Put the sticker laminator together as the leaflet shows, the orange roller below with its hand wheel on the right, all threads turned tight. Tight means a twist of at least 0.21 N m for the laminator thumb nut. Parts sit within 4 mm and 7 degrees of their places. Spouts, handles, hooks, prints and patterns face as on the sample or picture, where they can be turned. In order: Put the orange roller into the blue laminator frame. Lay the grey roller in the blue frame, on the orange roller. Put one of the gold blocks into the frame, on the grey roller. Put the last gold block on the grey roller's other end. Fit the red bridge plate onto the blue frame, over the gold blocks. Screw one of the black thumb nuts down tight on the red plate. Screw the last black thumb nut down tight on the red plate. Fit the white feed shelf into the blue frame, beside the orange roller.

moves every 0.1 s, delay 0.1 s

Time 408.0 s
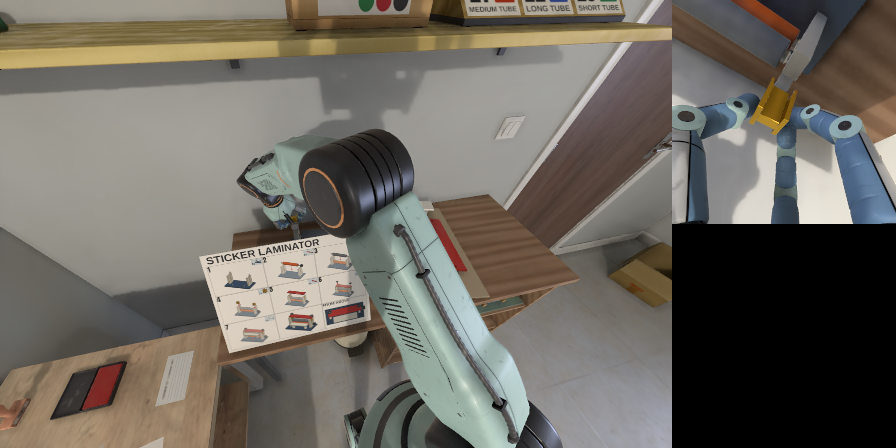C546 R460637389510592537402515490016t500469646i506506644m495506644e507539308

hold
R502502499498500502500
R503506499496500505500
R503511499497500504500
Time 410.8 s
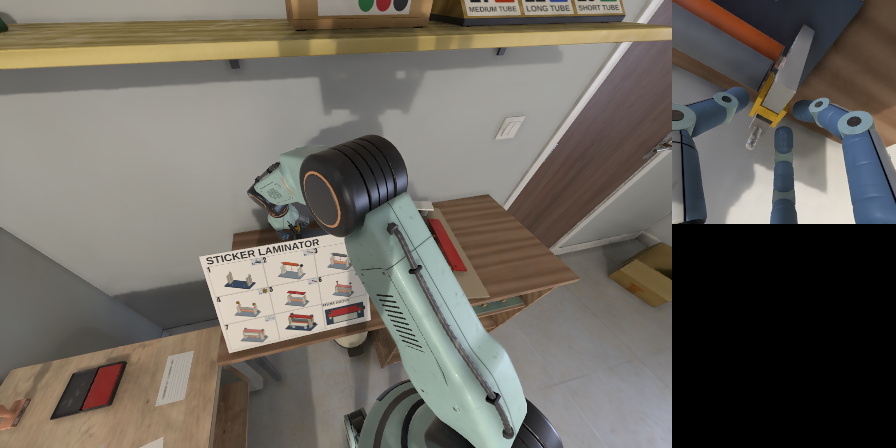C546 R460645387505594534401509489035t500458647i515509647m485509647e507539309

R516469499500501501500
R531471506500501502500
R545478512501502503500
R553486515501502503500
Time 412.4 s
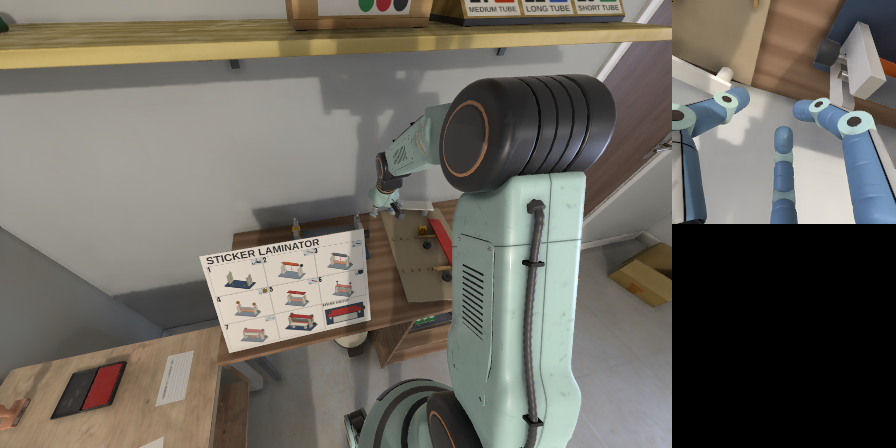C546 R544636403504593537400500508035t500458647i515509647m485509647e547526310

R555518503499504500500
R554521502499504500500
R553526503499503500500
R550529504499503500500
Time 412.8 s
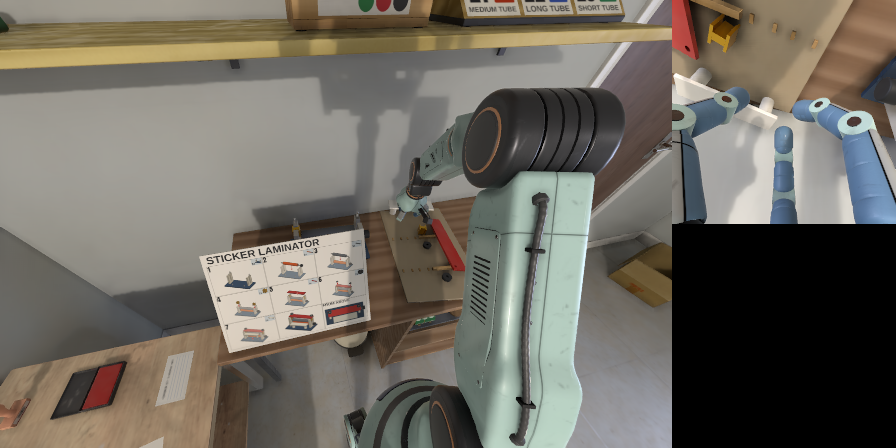C546 R568644405505593535401500514035t500458647i515509647m485509647e557531316

R540531505
R529531505500502500500
R516524505
R507516505
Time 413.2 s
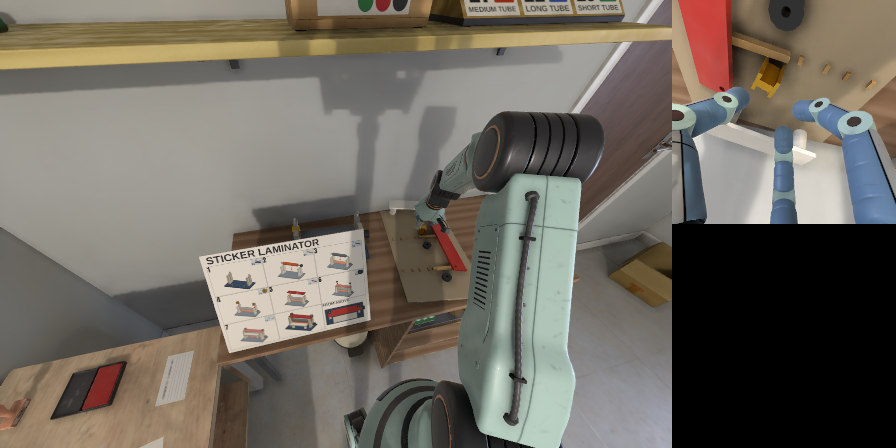C546 R584658407505594534401500517035t500458647i515509647m485509647e565540323

R502508503
hold
hold
hold
R498504501
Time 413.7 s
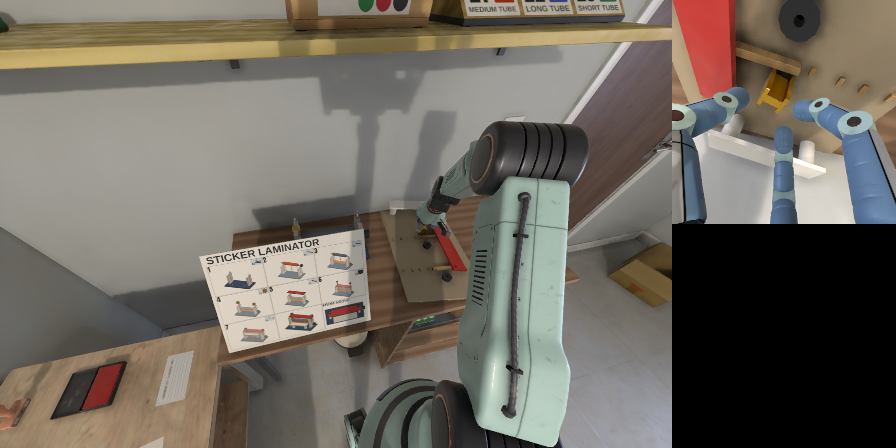C546 R585661408506594534401500517035t500458647i515509647m485509647e565541325

R497509503
R498514506500499501500
R499517507
R500515506
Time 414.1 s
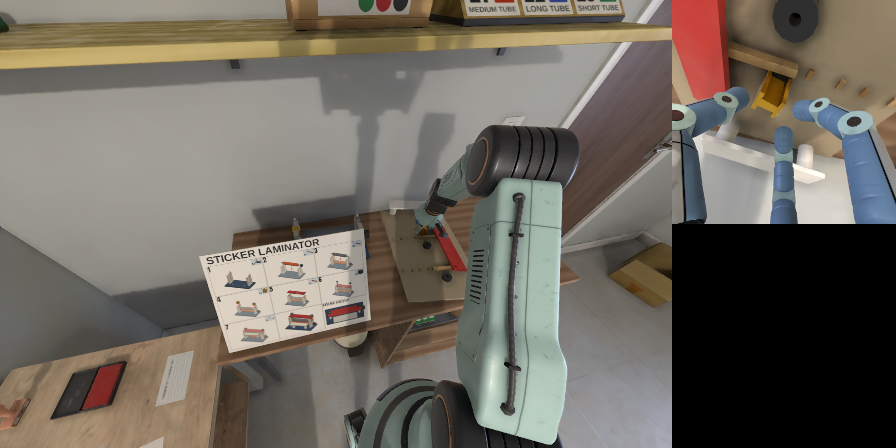C546 R584665410505594534401499516035t500458647i515509647m485509647e566545328

R500511505
R500506502
hold
hold
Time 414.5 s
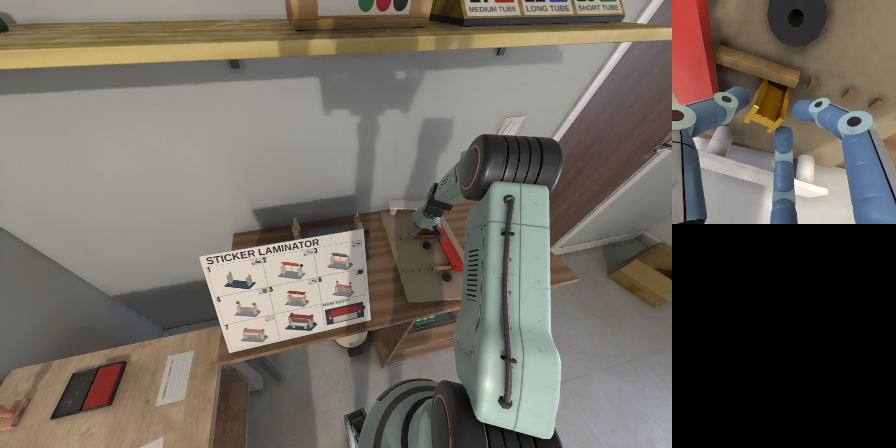C546 R584669411505594534401499516035t500458647i515509647m485509647e566548330

Rt500506500i497498500m503498500
Rt500512500
Rt500512500
Rt500501500i497498499m502499499
Rt500504497i490494494m510494494
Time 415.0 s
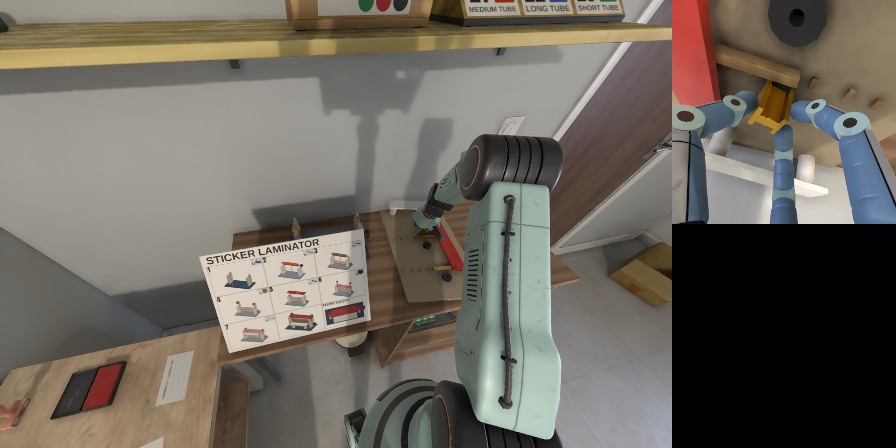C546 R584669411505594534401499516025t500468647i512508647m487507647e566548330

Rt500512495i482489488m518489488
Rt500518493i480487485m521488485
Rt500518493i485490489m516489488
Rt500520493i485490490m515489490
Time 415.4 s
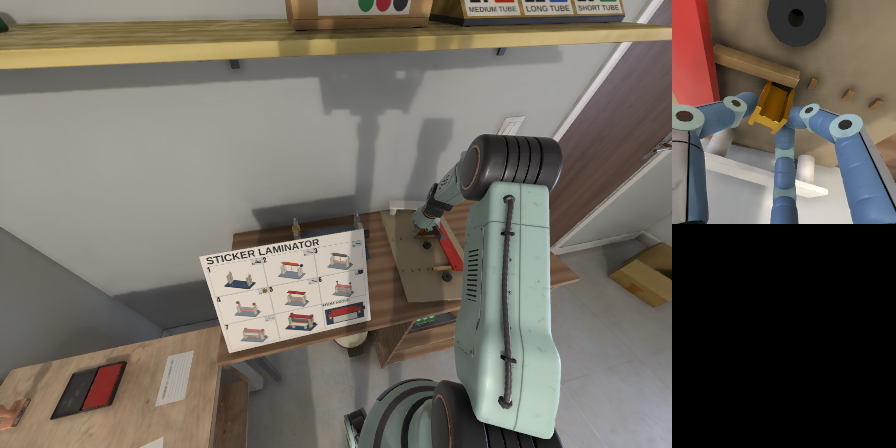C546 R584669411505594534401499516016t500467646i506504643m494505643e566548330

Ri485489490m514488490
hold
R500498500i486488489m515486489
R500493500
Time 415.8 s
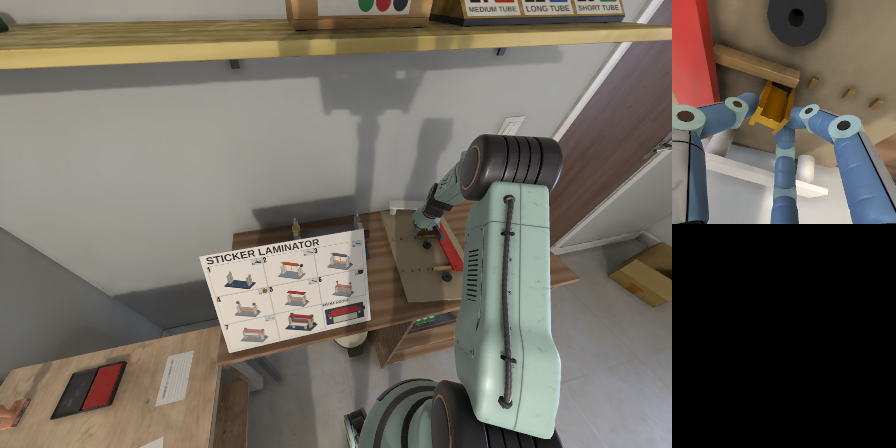C546 R584669411505594534401499516015t500468646i505505644m493505644e566548330

R499485499
R493473498501499499500i486487489m514486488
R484463496503498499500
R472458493505496499500i487487489m513485488
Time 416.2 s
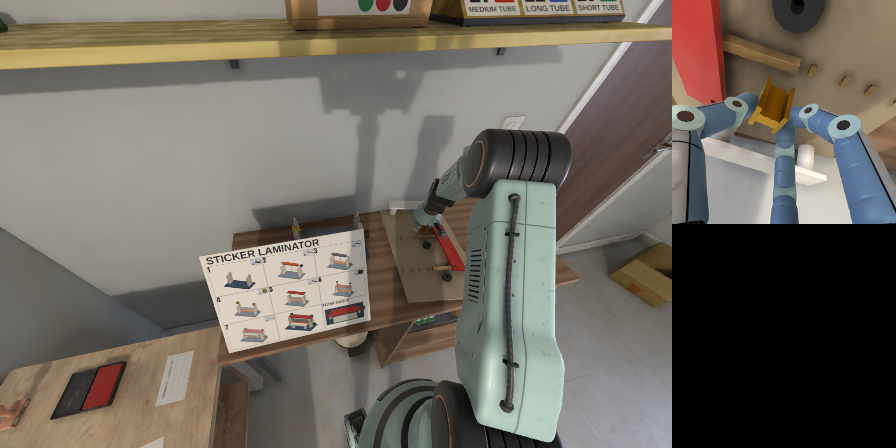C546 R582661411505593536401499515015t500468646i506504644m494505644e563540324

R461459491505494498500
R454462491505493499500
R452467490504493500500
R450471490502492500500t500519493i488487490m512485489
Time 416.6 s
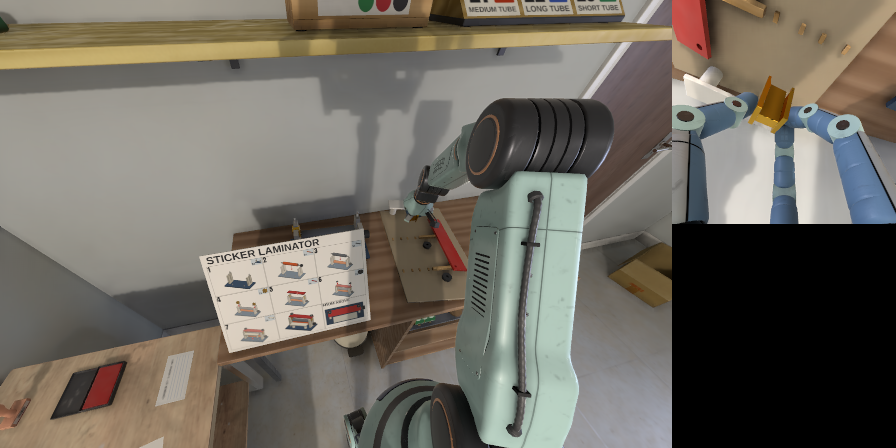C546 R565643407503590543400500506015t500467646i506504644m494504644e554528313

R447473490500491500500
R446476490498491501500
R446479490496492501500
R444485491494493501500i489487491m511484489
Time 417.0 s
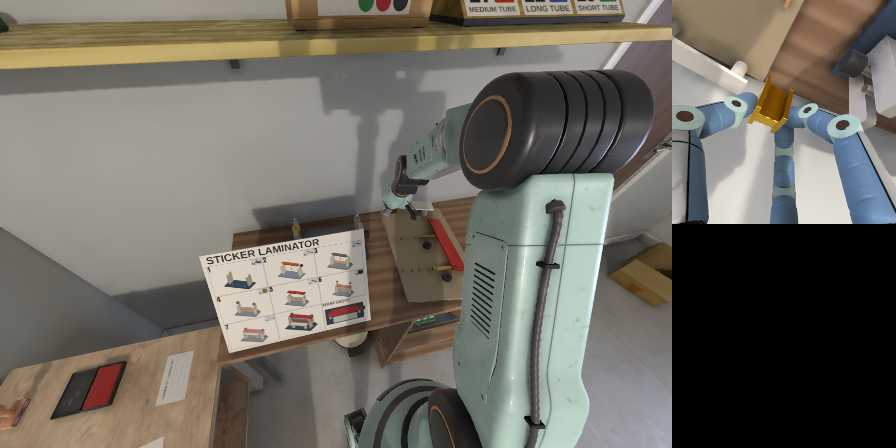C546 R541632402497590543400500494015t500467646i506503644m494504644e546522305

R444491491494493501500
R454504492495495500500
R469514494496497500500
R483518497t500520492i491488491m511484489
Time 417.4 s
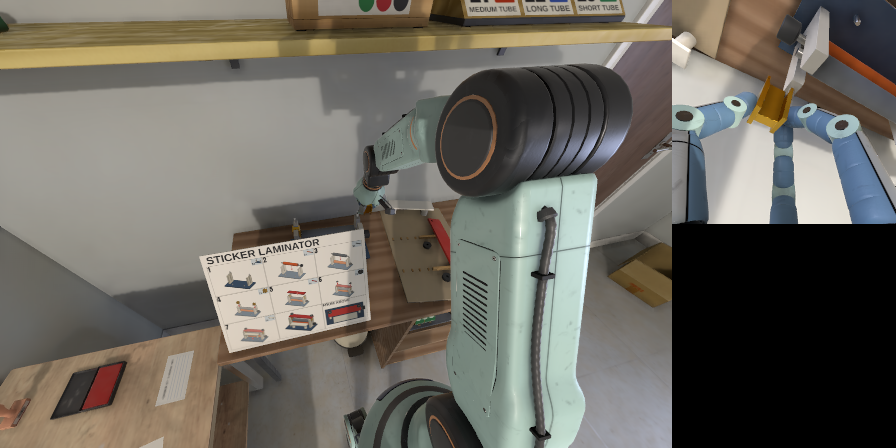C546 R520631398494593535401500485015t500466646i506503644m493503644e539523306

R495515500
R500509500
R500502500500499500500
Rt500521492i492488492m510484490
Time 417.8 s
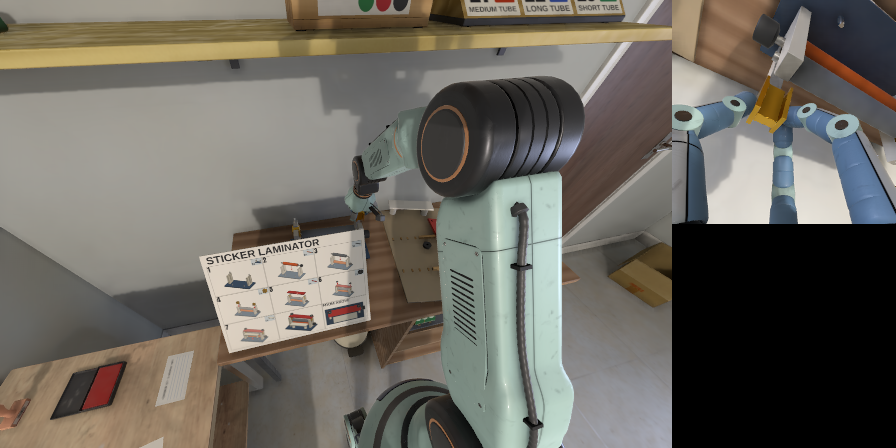C546 R517636398494594534401499484016t500466646i506502644m493503644e538525308

hold
R501500500
R500504501499502499500
R500509502498504498500i493488493m509484490
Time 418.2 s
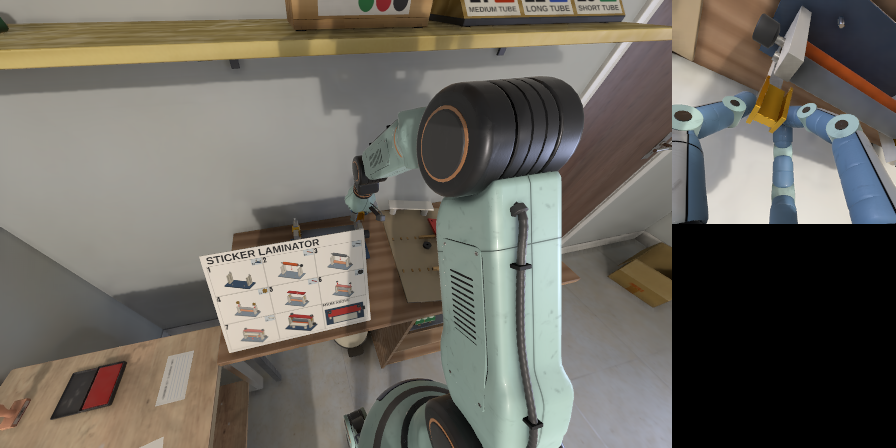C546 R517637398494594534401499485016t500466646i506502644m493503644e537526308

R499514502499503498500
R499516500
R500515499
R500515500i494487493m509485490
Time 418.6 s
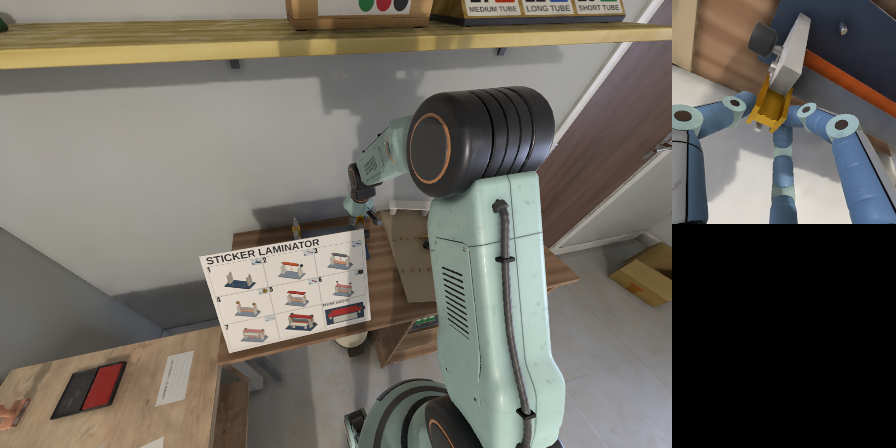C546 R517644398497594533401501487016t500466646i506502644m493503644e536529312

R500514500
R500512500
R500506500
hold
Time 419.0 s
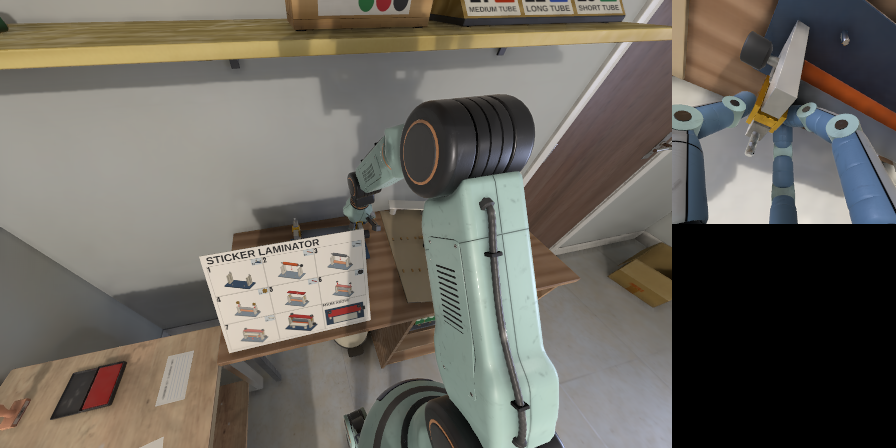C546 R517649398497594533401501488016t500466646i506502644m493503644e535531314

hold
R500500500t500511497i496494497m505494496
Rt500501500i499500500m501500500
Rt500498500i502501500m498501500
Rt500496500i504502500m496502500
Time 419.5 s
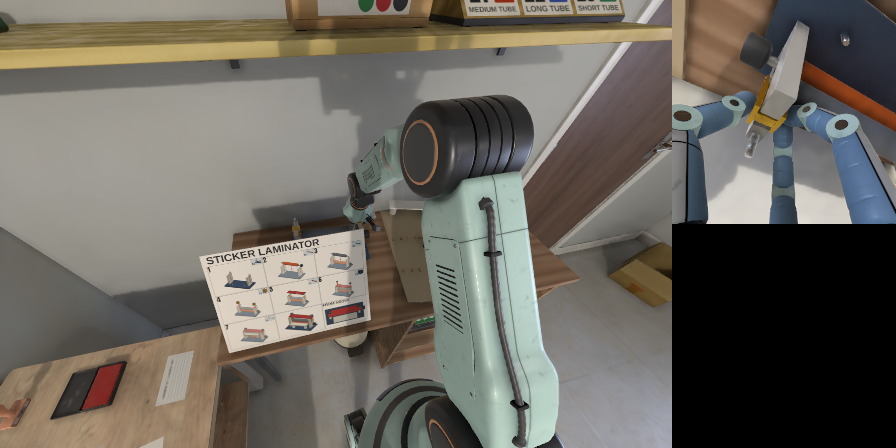C546 R517649398497594533401501488018t500464646i506503645m493504645e535531314

Rt500490500i516509501m485508501
Rt500489500i526515501m475515501
Rt500495500i520512501m481512501
Rt500503500i511507501m490507501
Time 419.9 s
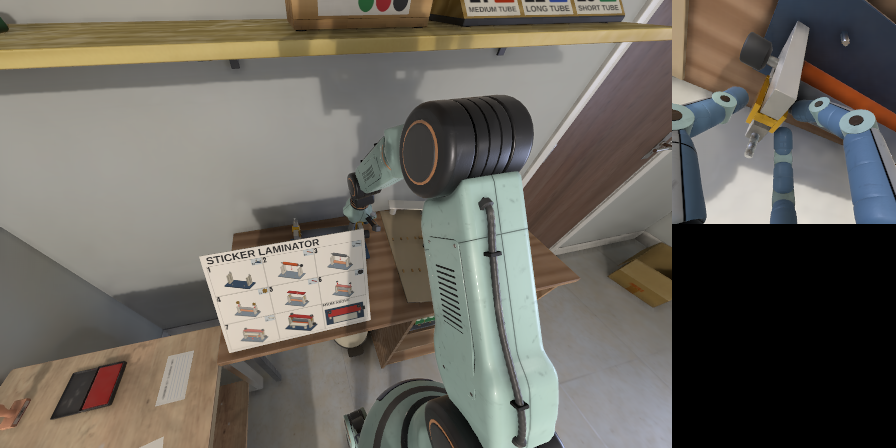C546 R517649398497594533401501488051t500454646i524513646m476513646e535531314

Rt500507500
Rt500509500
Rt500507500
hold
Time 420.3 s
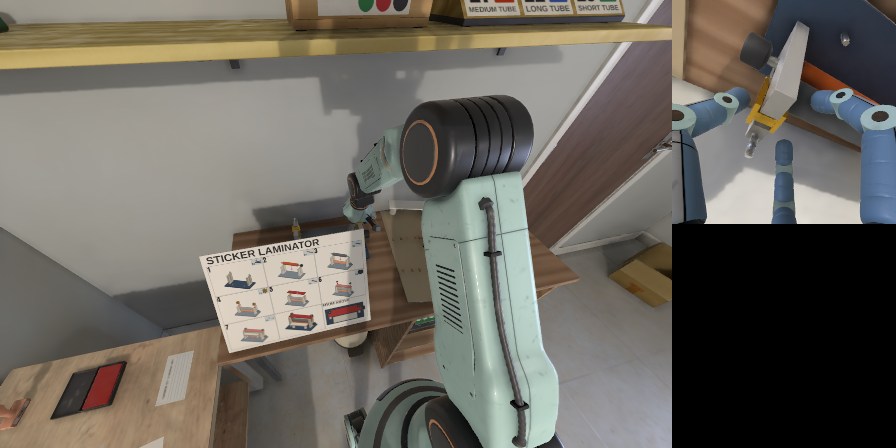C546 R517649398497594533401501488056t500462646i530517646m470517647e535531314

hold
hold
R500494498t500487500i511506500m489506500
R501488495t500473499i520512500m480512500
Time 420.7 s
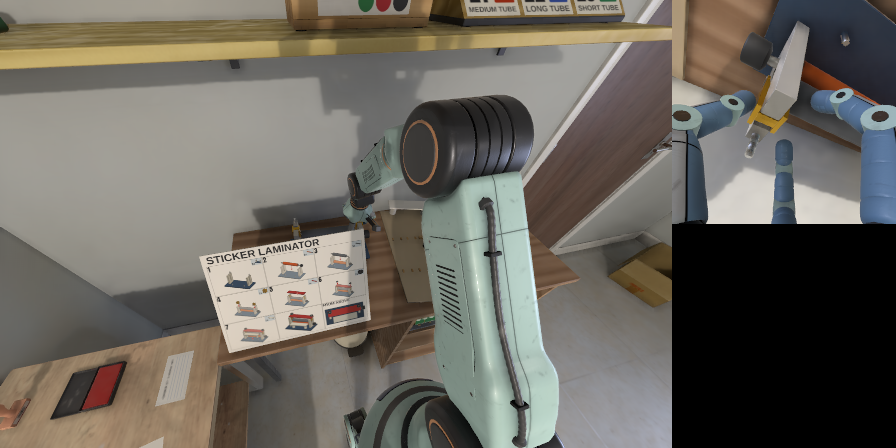C546 R517648398497594533401501488059t500462647i532518647m468518647e536530314

R505479492500504502500t500478500
R511473490500509504500t500490500
R526472491500517507500
R540480494501524510500
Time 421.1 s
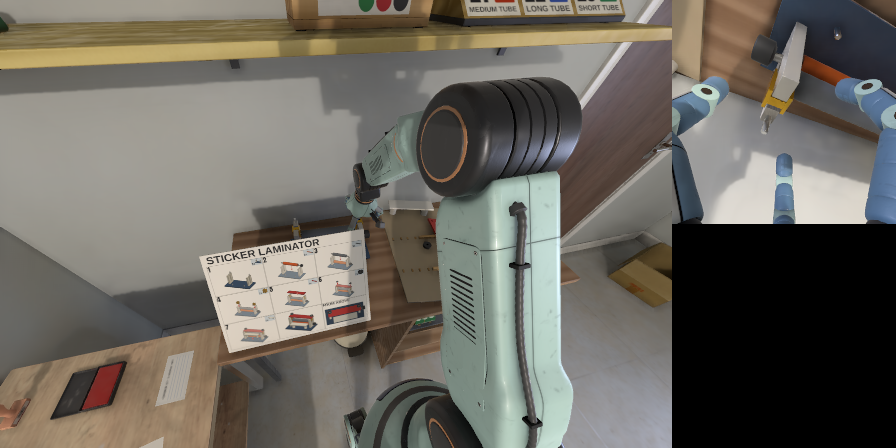C546 R523637395496594534400495501100t500441647i550529647m451529647e540524306

R546487497502530512500t500501500m499500500
R545494499502533513500
R542499501502534512500
R540502502502534512500
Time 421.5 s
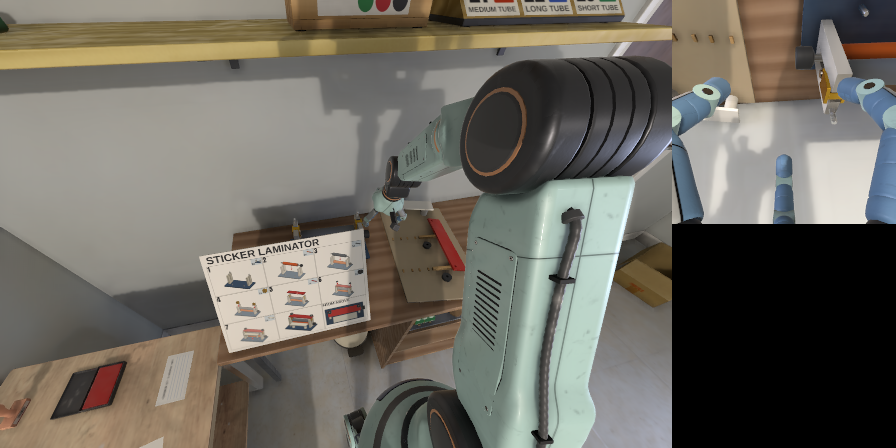C546 R542634394496592539415476547100t500442647i550529647m450529647e547520302

R537503502503534512500
R536503502503535512500
R534505502502534512500
R534506502502534512500
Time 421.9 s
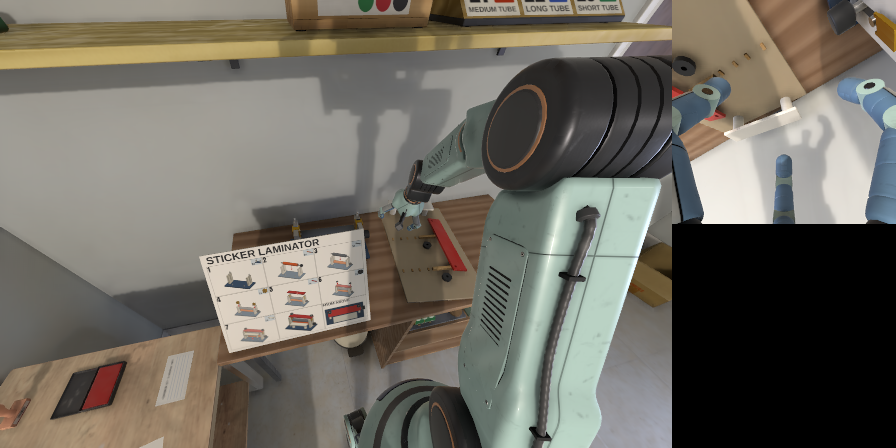C546 R558635395500590543456462581100t500442647i550529647m450529647e552521303

R533507503502534512500
R532507503501533513500
R533507503500533514500
R533508504499533514500
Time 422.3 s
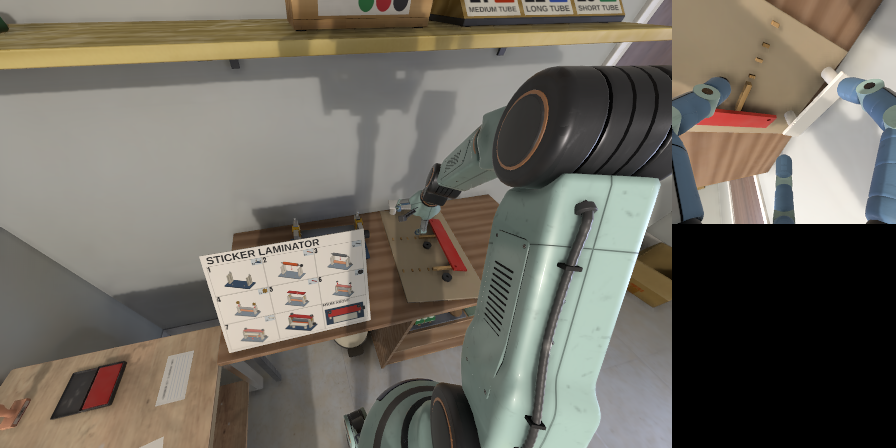C546 R573638397504590543509457590100t500442647i550529647m450529647e557523306

R532510504498534514500
R532511504496533514500
R532511504494532514500
R534512505492532514500
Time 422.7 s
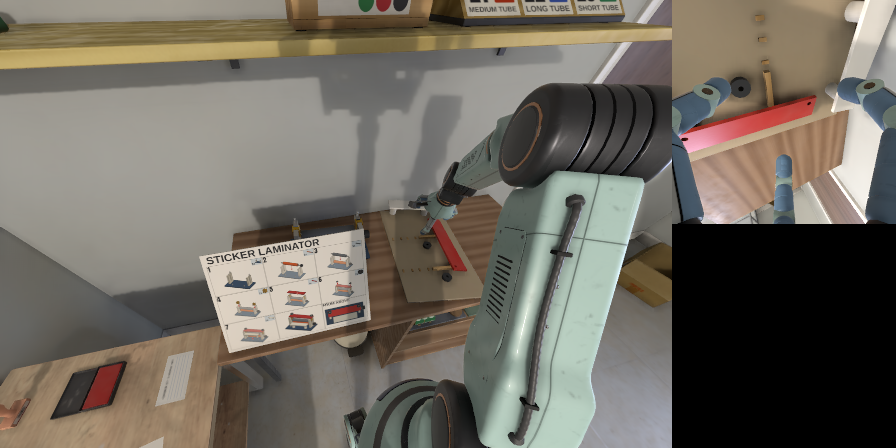C546 R587643398504594534560470575100t500442647i550529647m450529647e564528312

R534514505490532514500
R534517506488532514500
R535520506486530514500
R535524506484528513500
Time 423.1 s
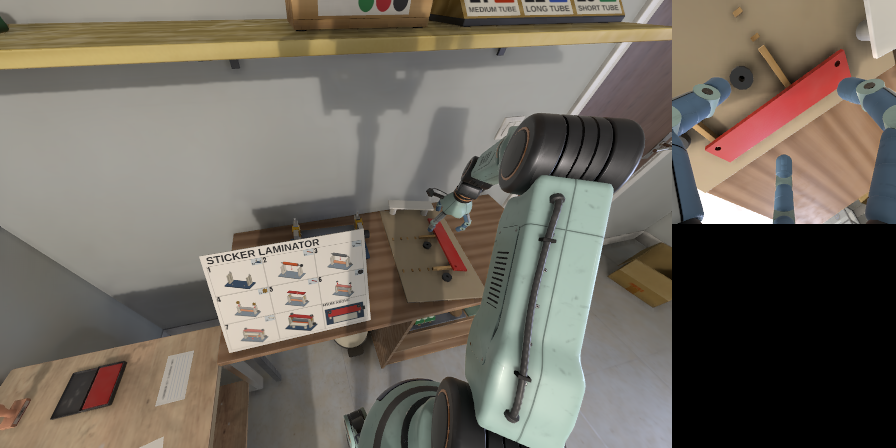C546 R602650400496599516591498541100t500442647i550529647m450529647e575541322

R530529506484525511500
R523531505486520508500
R512525503491513505500
R504516501496507502500
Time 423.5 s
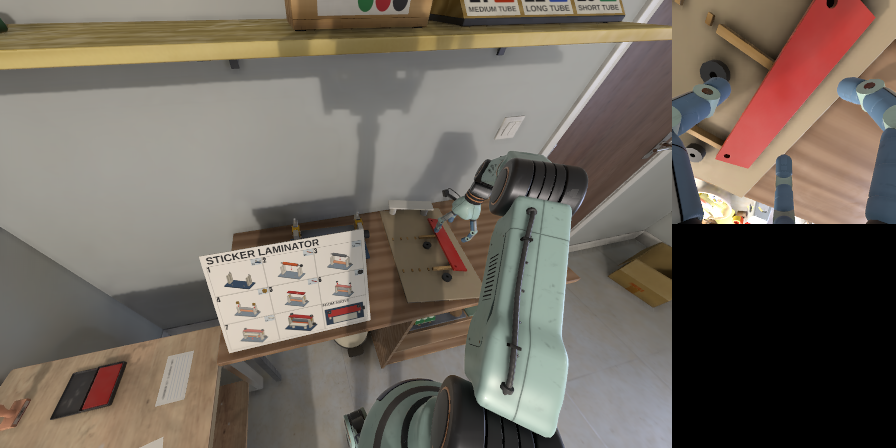C546 R611663401485599498598515510100t500442647i550529647m450529647e586563332

R500507500
hold
hold
R500500501500500500500
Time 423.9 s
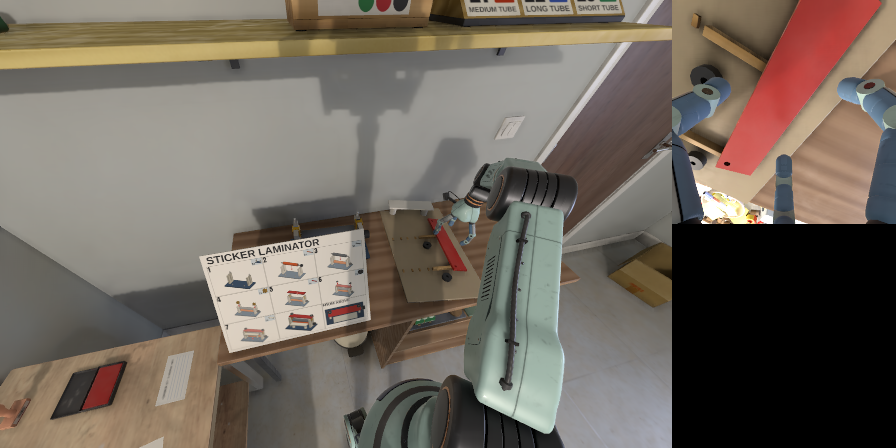C546 R611664402484599497598516508100t500442647i550529647m450529647e586564333

hold
hold
Rt500511500i510506500m490506500
hold
Ri509505500m491505500
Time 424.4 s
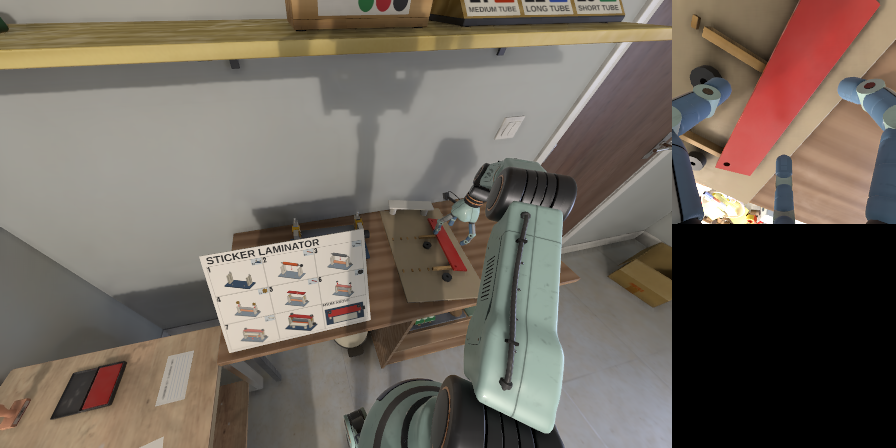C546 R611664402484599497598516507103t500448647i555532647m445532647e586565333

hold
hold
hold
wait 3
R499504501
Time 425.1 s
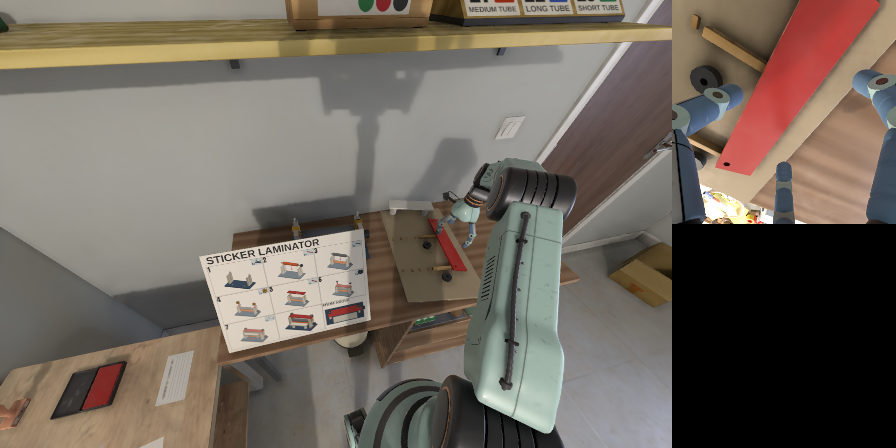C546 R611664402484599497598516508109t500453647i561535647m439535647e586565333

R498508502501500501500
R498513502
R498516501
R497515500501500500500
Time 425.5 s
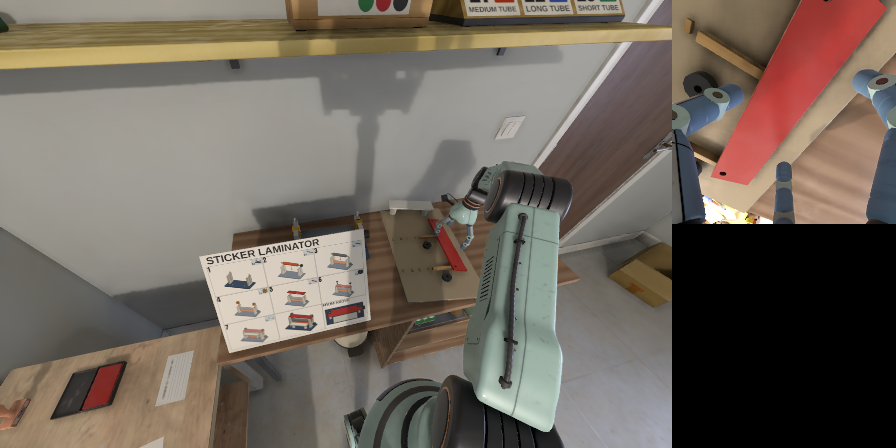C546 R610670402483599498598517508109t500453647i561535647m439535647e587568334

R498510500
R500505500
R500502500
Rm499501500
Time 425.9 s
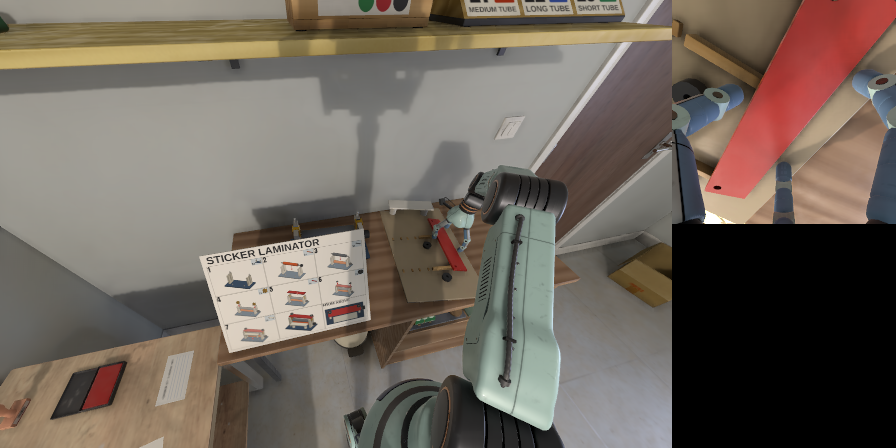C546 R610672402484599498598516508109t500453647i561535647m439535647e587568334

Rm499502499
Rm498502499
R496501500
R491500499
R486500499
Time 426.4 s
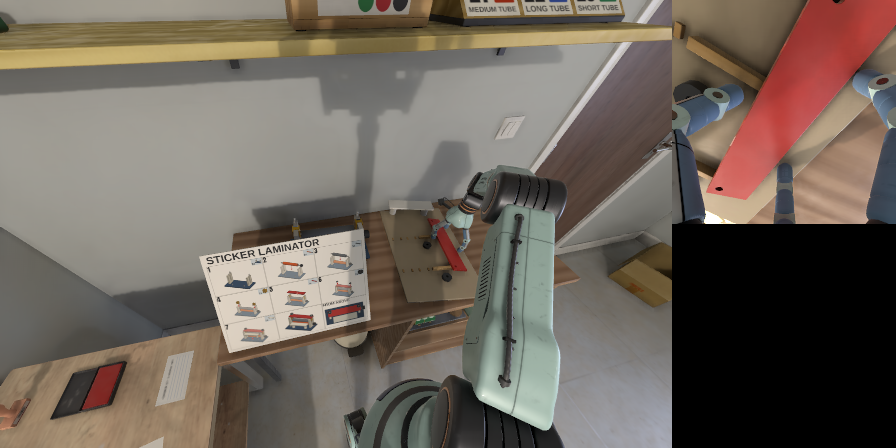C546 R608672402484599498598516508111t500453647i562536647m438537646e585567334

R484499499i500499500m500499501
R485497499i500498500m501496502
R488496500i500497500m503493502
R495497500i500497500m504492502
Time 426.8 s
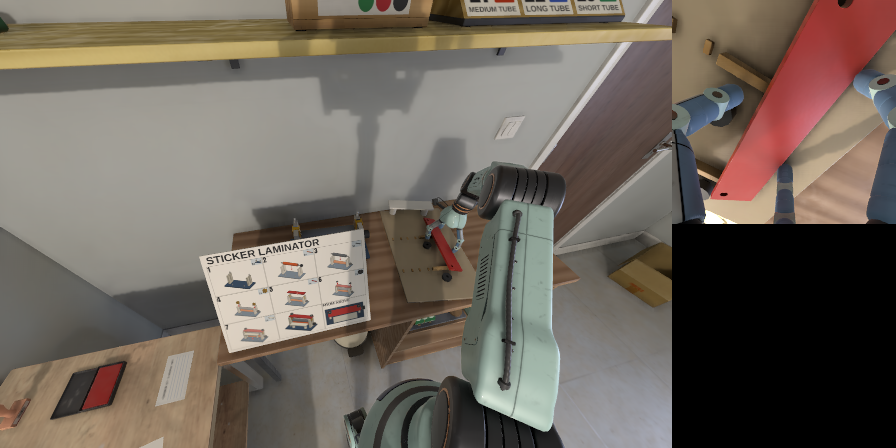C546 R602671402484599499598516508111t500453647i562535647m437536647e582564334

R503499500i500499500m505492501
hold
Ri500501500m504499499
Ri500501500m501505498
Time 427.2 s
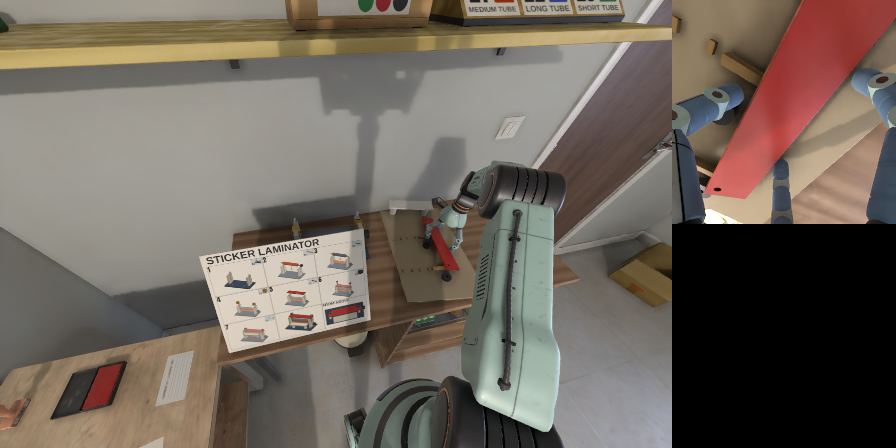C546 R603671402484599498598516508106t500453647i562534647m441530647e582564334

Ri500501500m499510498
R501500500i500501500m496506499
R501500500500500499500m497501500
R500501500500500496500
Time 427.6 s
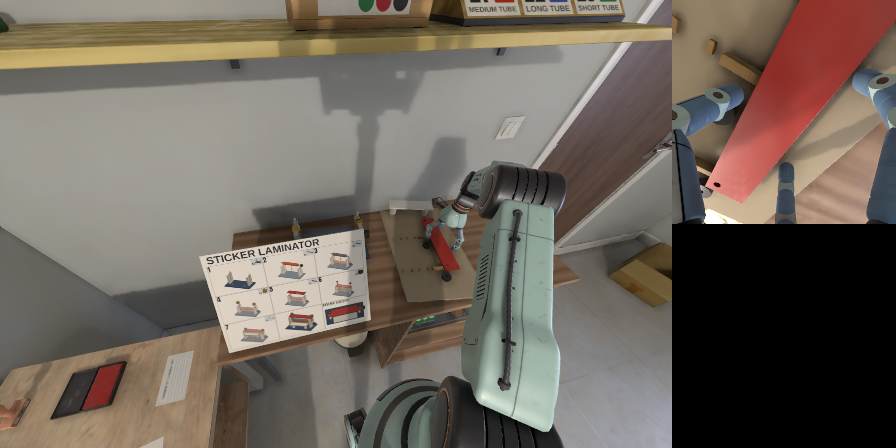C546 R603671402484599499598516508110t500453647i561535647m439537646e582564334

R499502500500500494500
R498503500500500492500
R498502501501500492500
R499501501
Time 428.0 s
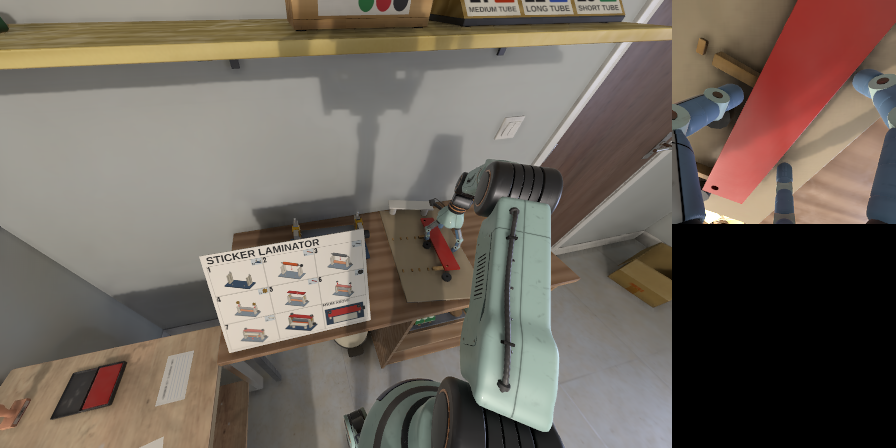C546 R603672402495600499600505508110t500453647i561535647m439536646e579562334

hold
hold
hold
Rt500502500i490495500m509494500
Rt500522501i483490502m518489502
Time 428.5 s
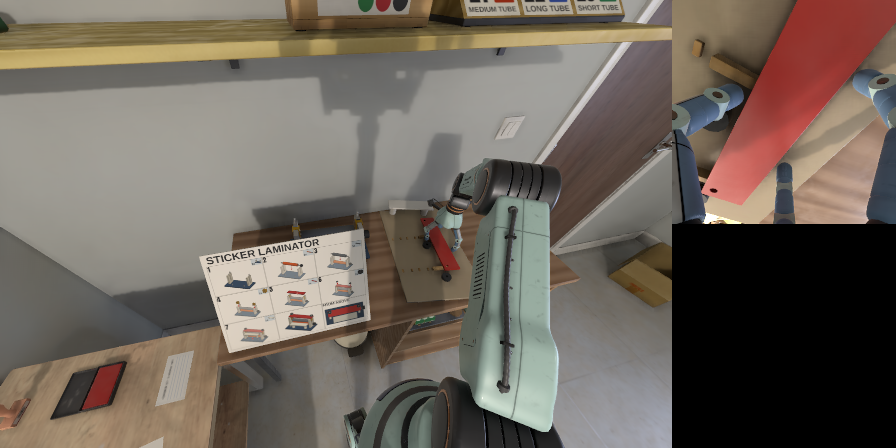C546 R603672402496600500600504508109t500453647i561535647m439536646e579561334

Rt500521501i483490501m517490501
Rt500522499i487493500m512493500
Rt500528494i485489499m515489499
Rt500532489m515487499
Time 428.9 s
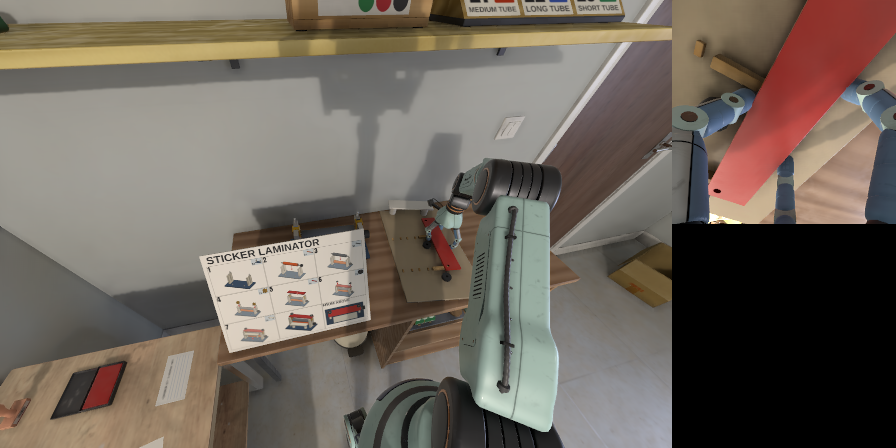C546 R603672402495600500600505508085t500464650i549532647m451531647e579561334

Rt500534486i487487499
R501501500500500499500t500534485i488486499m513486499
Rt500534485
Rt500533484i489483500m512483499
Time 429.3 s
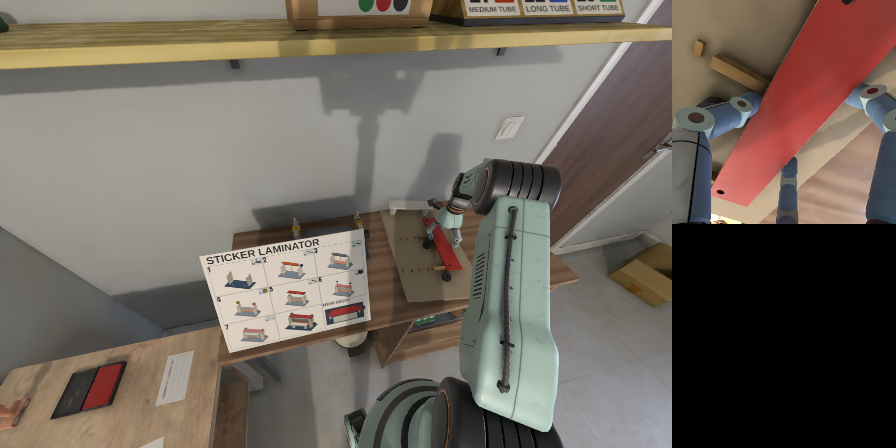C546 R603672402496600500600504508084t500471649i549537647m452536647e579561334

hold
hold
R500495500
R501488500
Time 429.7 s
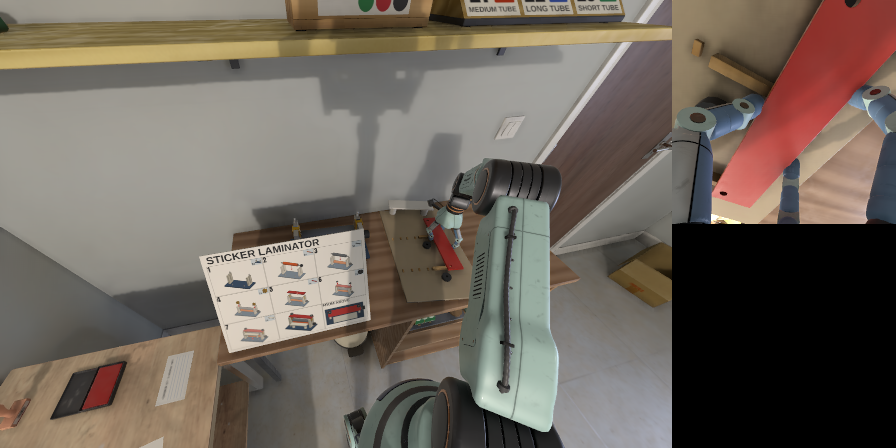C546 R603672402496600499600504508084t500472648i549538646m452538646e579561334

R505478501501498499500
R510469502501494499500
R516465503503487498500
R519464504504481498500
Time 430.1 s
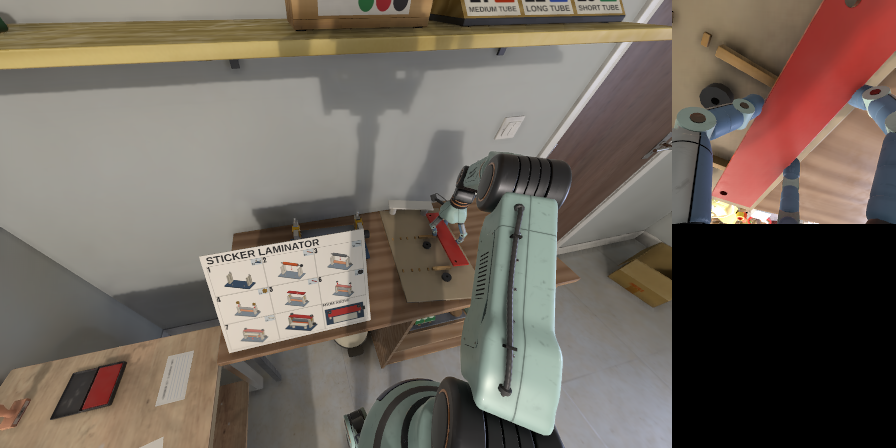C546 R606662403497600501599503515084t500472648i549538646m452538646e579555331

R512465503504477497500
R501469501504476496500
R490474498503476496500
R481480496503476496500
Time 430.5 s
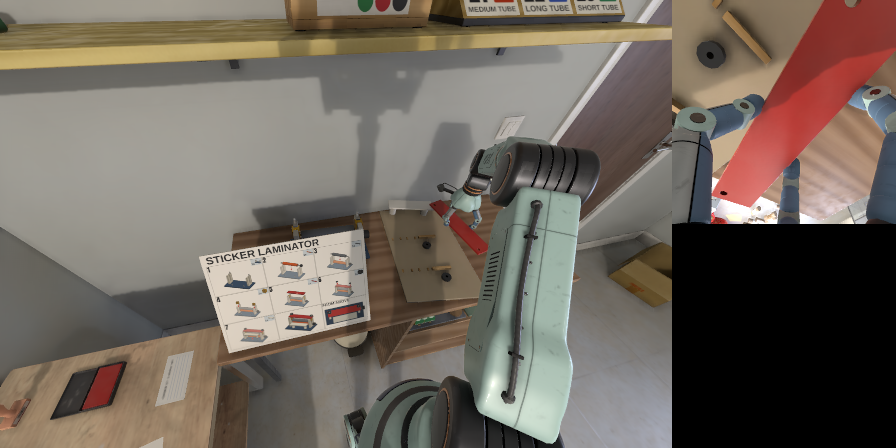C546 R609648404500600508588496548084t500473648i549538646m452538646e577547326

R478486495503476497500
R477489495502476497500
R478492495502477496500
R477493495502476496500
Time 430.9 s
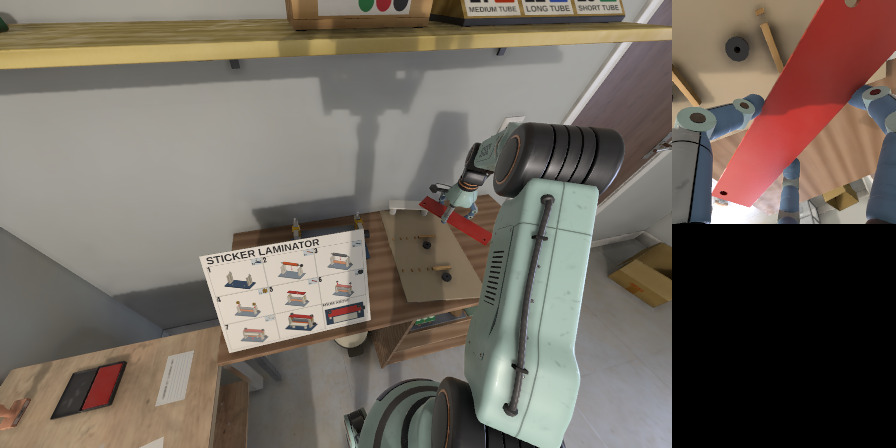C546 R600642402501599512564490576084t500472648i549538646m452538646e571538321

R478494495501476496500
R479494495501476496500
R480495496501476496500
R480496496501476496500
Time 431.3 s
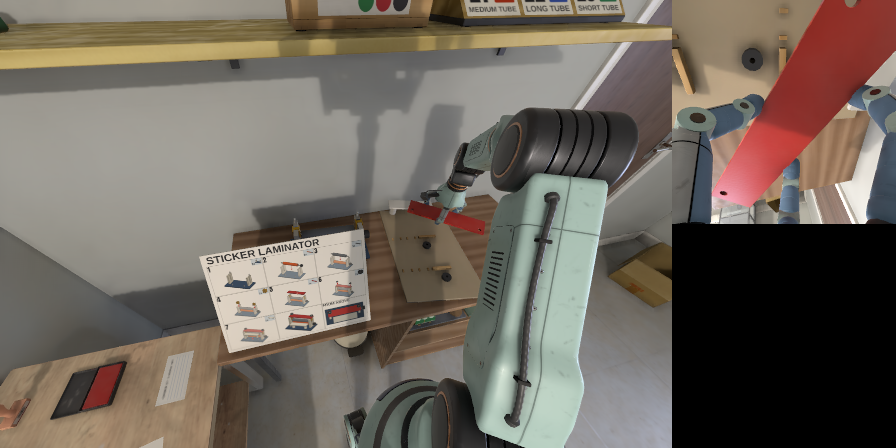C546 R591640400502599516532484593084t500472648i549538646m452538646e566533317

R480496496501476496500
R480496496501476496500
R480497496501476496500
R481497496501476495500
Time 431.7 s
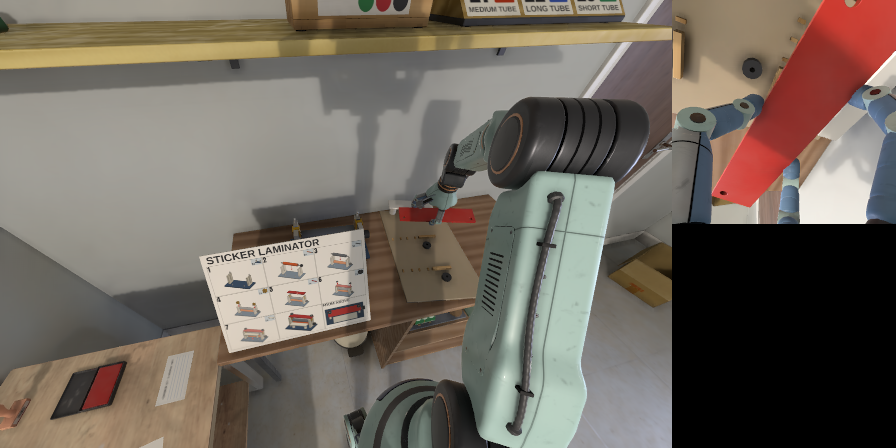C546 R582639398502598519495481598084t500472648i549538646m452538646e562530314

R481497497500476495500
R481497496500476496500
R481498496500476496500
R482497496500476495500
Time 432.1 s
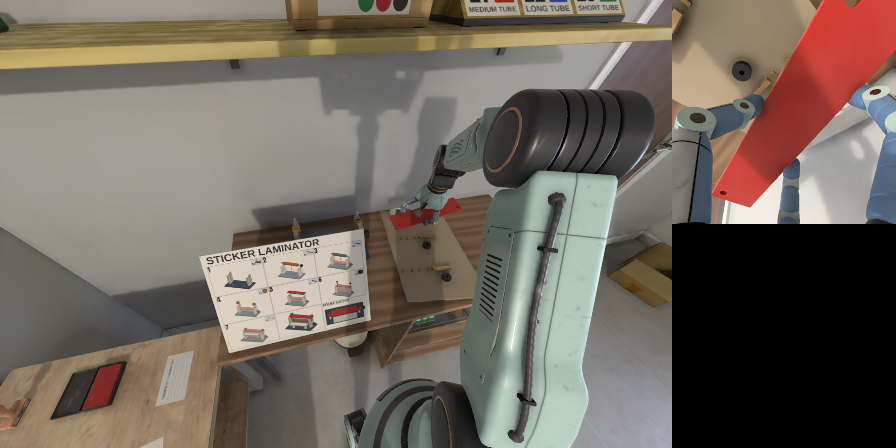C546 R573638397501598520459482589084t500472648i549538646m452538646e558528312

R482497497501477495500
R481498497500477496500
R482498497500476496500
R482498498500476495500
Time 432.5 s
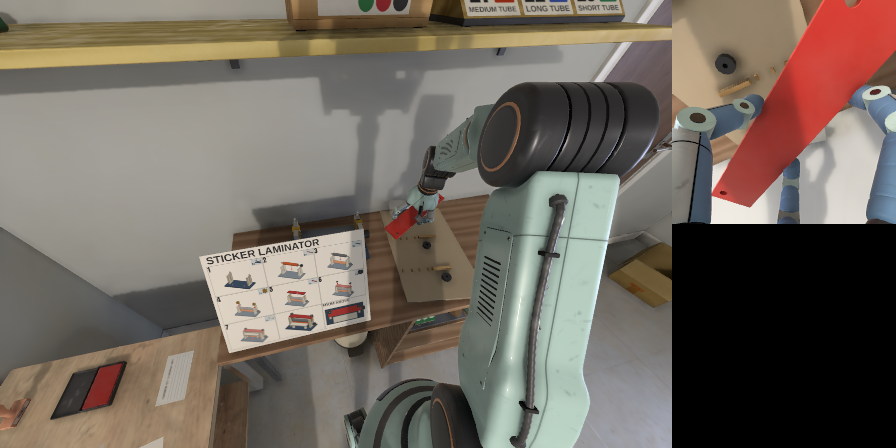C546 R565637395500598521429486569084t500472648i549538646m452538646e555526310

R482498497500476495500
R481498497500476496500
R481498498500476496500
R482498498499476495500
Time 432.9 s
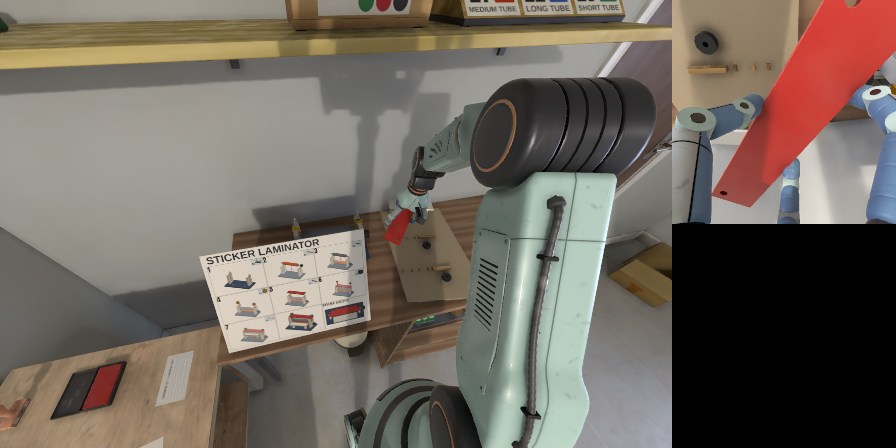C546 R557637394499598521408491538084t500472648i549538646m452538646e552525309

R481498498499476495500
R481498498500476496500
R481498498500476496500
R481498498499476496500
